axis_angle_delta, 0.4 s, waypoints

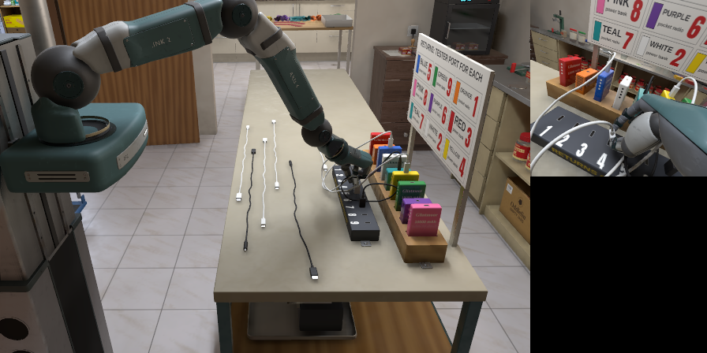R 662 337 67, 4 41 -91, 100 -2 4, 0, tips 10 37 124, 21 59 126, 7 46 63. Base. Camera 441 -782 639, -3 89 -45, 100 2 -1

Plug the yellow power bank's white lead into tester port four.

position: 0.2 0.6 0.0; rotation: 0.79 0.03 -0.61 2.5; gripper: 0.0; thumb: 0.8 1.9 -0.7; index: -0.2 -2.1 -0.9; middle: 0.0 -0.1 0.1
base: 0.0 0.0 -0.1
